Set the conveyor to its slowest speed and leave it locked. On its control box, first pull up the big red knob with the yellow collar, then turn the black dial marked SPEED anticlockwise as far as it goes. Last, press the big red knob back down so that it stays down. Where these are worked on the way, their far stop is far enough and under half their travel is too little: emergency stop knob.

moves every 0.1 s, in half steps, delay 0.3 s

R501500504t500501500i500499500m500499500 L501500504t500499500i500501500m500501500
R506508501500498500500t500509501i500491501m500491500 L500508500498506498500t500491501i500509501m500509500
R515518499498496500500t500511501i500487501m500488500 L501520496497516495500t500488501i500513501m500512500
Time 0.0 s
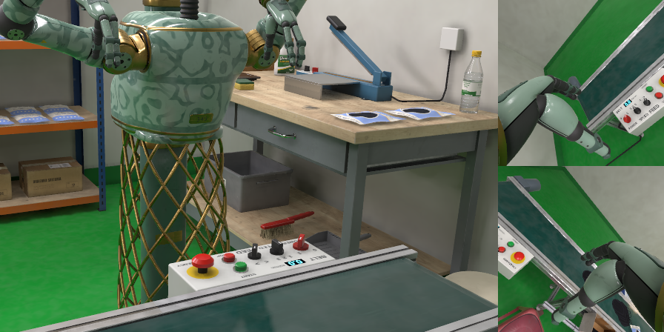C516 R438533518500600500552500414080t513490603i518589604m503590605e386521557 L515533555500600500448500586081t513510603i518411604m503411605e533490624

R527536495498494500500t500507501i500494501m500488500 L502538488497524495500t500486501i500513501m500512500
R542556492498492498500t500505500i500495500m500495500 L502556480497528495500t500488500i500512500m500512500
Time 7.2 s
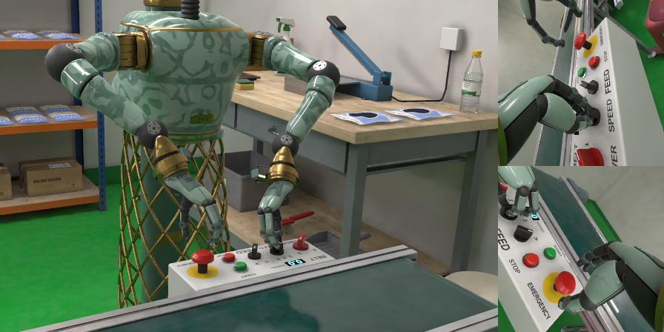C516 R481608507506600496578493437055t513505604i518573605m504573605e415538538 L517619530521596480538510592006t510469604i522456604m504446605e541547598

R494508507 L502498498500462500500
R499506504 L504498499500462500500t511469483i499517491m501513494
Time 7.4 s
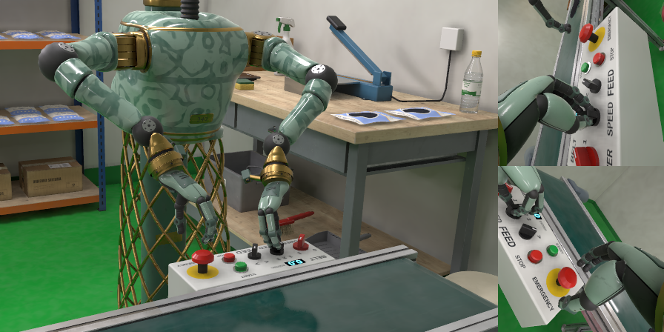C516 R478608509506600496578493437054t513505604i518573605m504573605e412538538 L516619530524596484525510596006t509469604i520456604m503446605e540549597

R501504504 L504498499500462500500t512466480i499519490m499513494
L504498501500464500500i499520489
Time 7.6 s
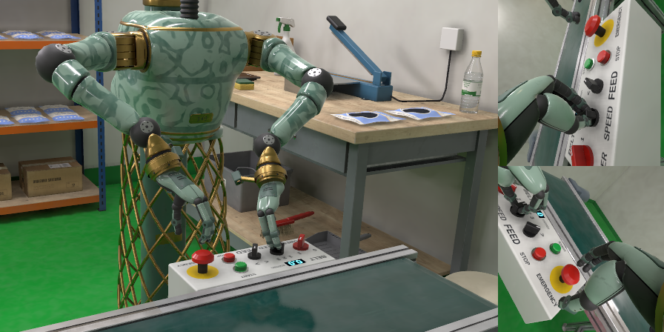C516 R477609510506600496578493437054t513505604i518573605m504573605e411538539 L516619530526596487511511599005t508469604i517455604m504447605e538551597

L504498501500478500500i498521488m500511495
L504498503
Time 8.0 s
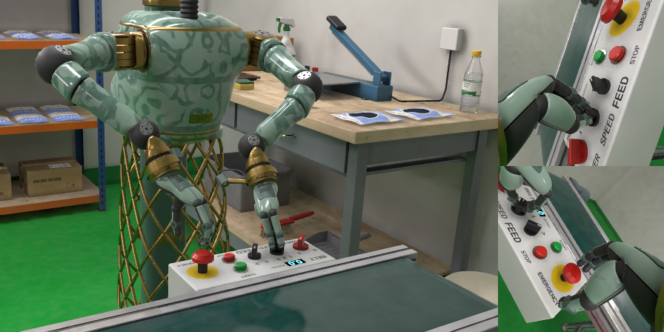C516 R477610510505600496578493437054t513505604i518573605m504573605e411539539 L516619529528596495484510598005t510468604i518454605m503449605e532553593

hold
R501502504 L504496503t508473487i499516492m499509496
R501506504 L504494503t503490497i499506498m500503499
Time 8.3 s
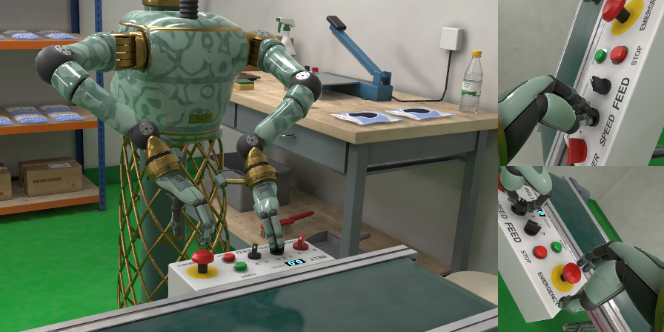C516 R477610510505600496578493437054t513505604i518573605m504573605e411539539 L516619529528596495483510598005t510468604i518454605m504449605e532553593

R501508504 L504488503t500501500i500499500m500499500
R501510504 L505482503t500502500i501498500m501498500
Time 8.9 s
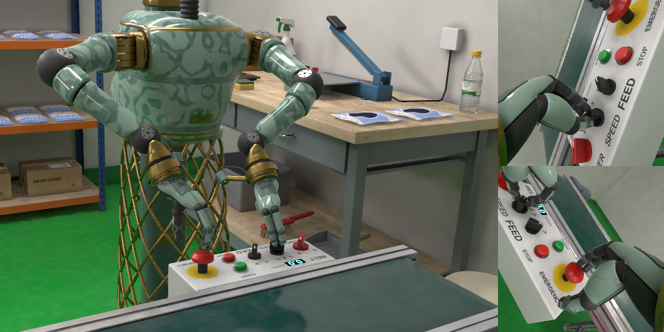C516 R478612510505600496578493437054t513505604i518573605m504573605e411540539 L517617529528596495483510598010t510471604i517452605m504447605e533552593

R497526504 L500452518t502519500i500481500m499483500
R497530504i499500500m500500502 L503456525500498500500t501512500i500488500m499492500
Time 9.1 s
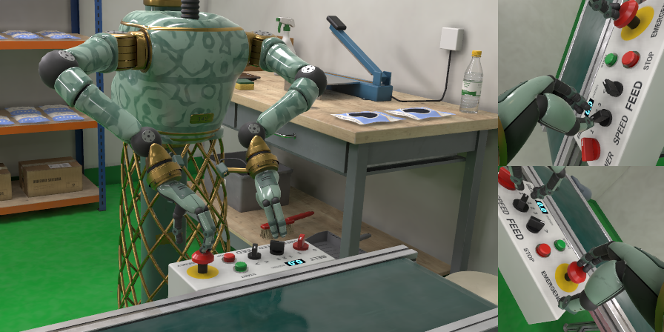C516 R478613510506600496578493437054t513505604i518573605m504572605e412541539 L517613529529596495483510598012t510472604i518450605m504445605e534549593

R500524502 L505462527
R497520504 L504470529
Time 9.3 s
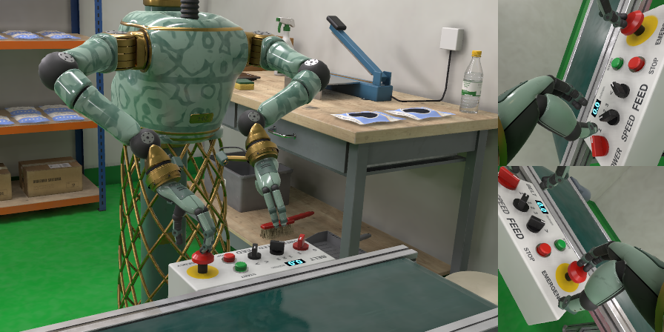C516 R478614510507600494578491438055t513505604i518573605m504573604e412542539 L516606531529596495483511598039t512485604i518436605m504433605e536546594

R497512504m500501503 L503480523
R497502504i500499500 L502490513
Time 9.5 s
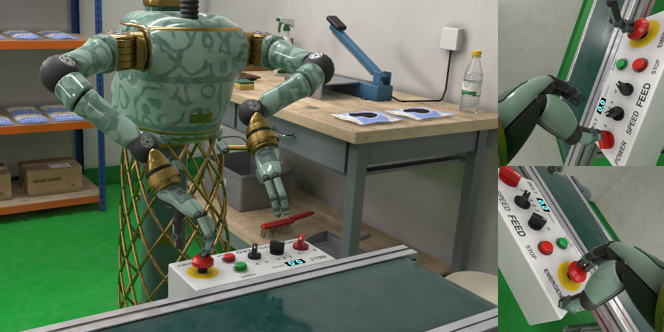C516 R478616510507600494578491438054t513505604i518573605m504572604e412544539 L516601534529596495482511598052t512493604i518429605m504427605e538543595

R497488504 L501496504
R497470504
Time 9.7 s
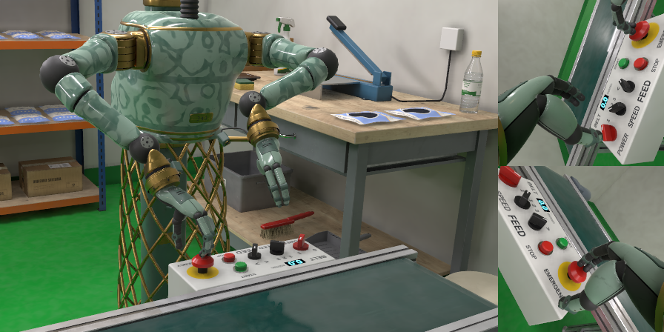C516 R478616510507600494578490438054t513505604i518573605m504572604e412544539 L517599537529596494482511598053t512494604i518428605m504427605e540540596

R496446507
R489430514m500500499e476460507
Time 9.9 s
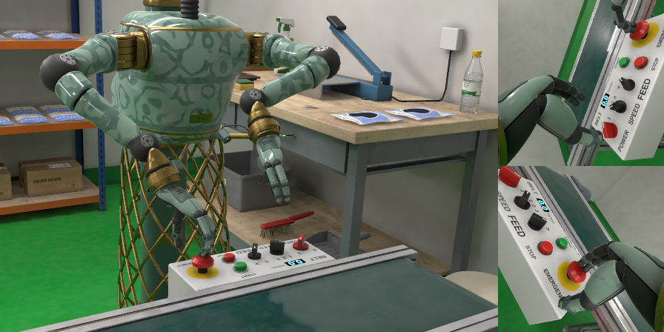C516 R477615510506600495578492438054t513505604i518573605m504572606e412543539 L517598538529596495482511598054t512494604i518428605m503428605e541539597

R475426522
R463430523
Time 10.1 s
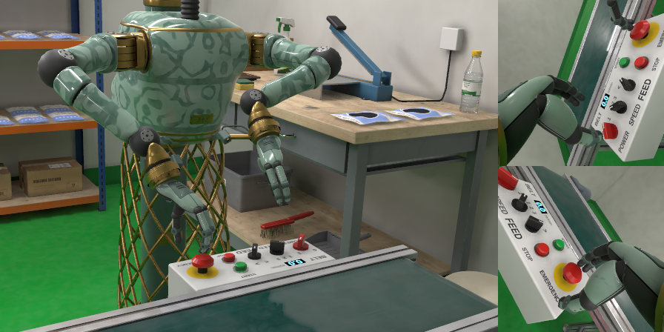C516 R477611509506600496578493437054t513505604i518572605m504573607e412541539 L517598537529596495482510598054t512494604i518428605m503428605e542539597

R466452518
R477476512
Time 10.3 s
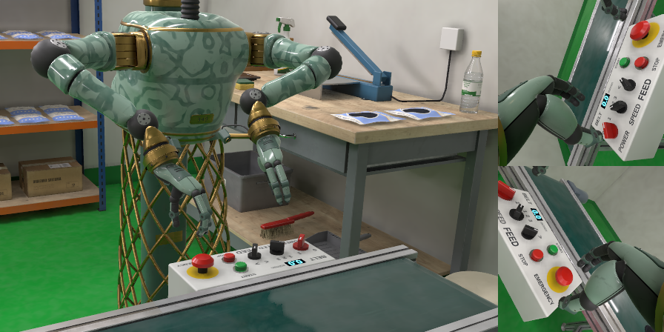C516 R476603511506600495578493437054t513505604i518572605m504573606e408536540 L517597538529596495482511598054t512494604i518428605m503428605e542539597

R491490506
hold
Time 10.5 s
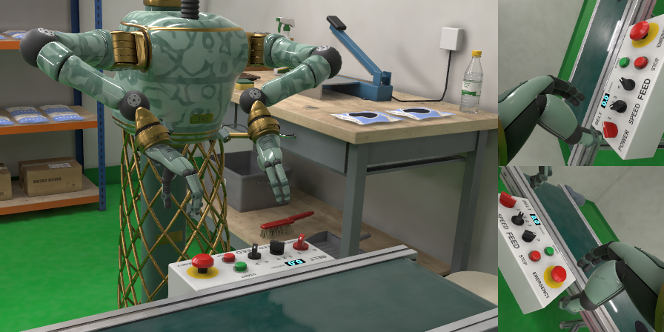C516 R472597513506600495578492437054t513505604i518572605m504573606e402532542 L517597538529596495482511598054t512494604i518428605m503428605e542539597

hold
hold
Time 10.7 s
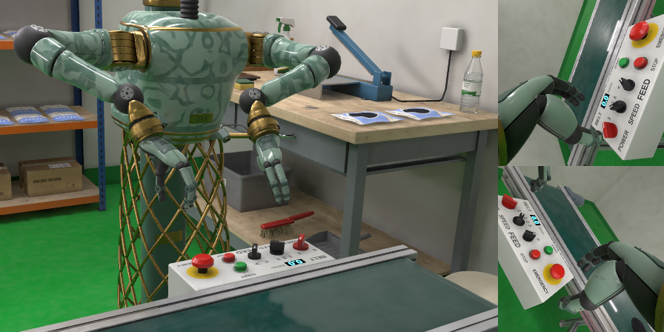C516 R469594514506600495578493437054t513505604i518572605m504573606e399531544 L517597538529596495482510598054t512494604i518428605m503428605e542539597

hold
R499500504
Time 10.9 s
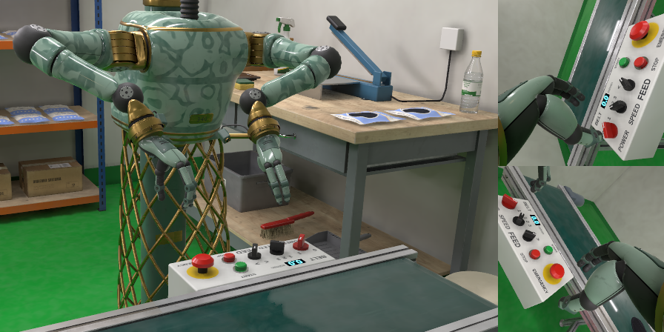C516 R469594514506600496578493437054t513505604i518572605m504573606e399531544 L517597538529596495482510598054t512494604i518428605m503428605e542539597

hold
hold
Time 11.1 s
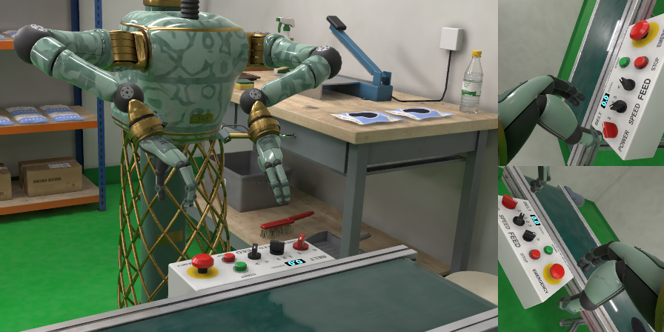C516 R469594514506600496578493437054t513505604i518572605m504573606e399531544 L517597538529596495482510598054t512494604i518428605m503428605e542539597

hold
hold
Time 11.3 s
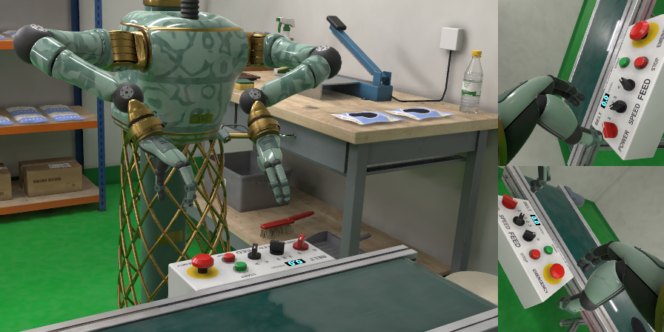C516 R469594514506600496578493437054t513505604i518572605m504573606e399531544 L517597538529596495482510598054t512494604i518428605m503428605e542539597

hold
hold
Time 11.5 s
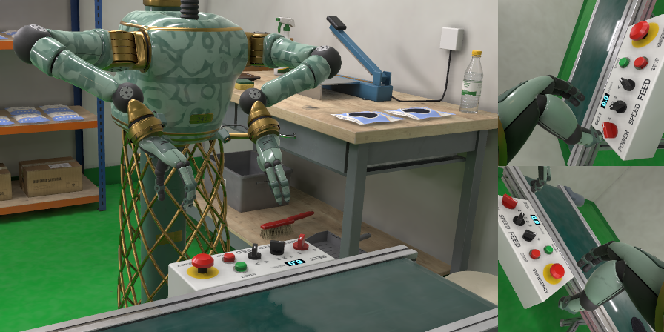C516 R469594514506600496578493437054t513505604i518572605m504573606e399531544 L517597538529596495482510598054t512494604i518428605m503428605e542539597

hold
hold
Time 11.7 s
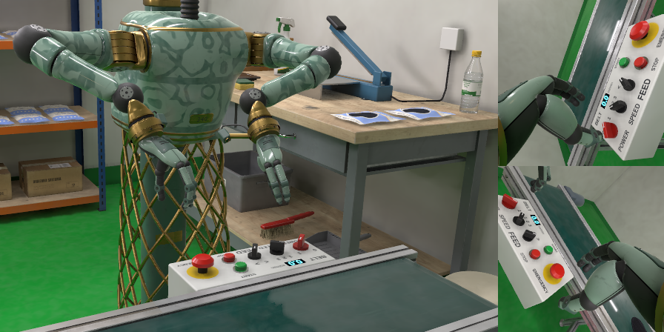C516 R469594514506600496578493437054t513505604i518572605m504573606e399531544 L517597538529596495482510598054t512494604i518428605m503428605e542539597

done
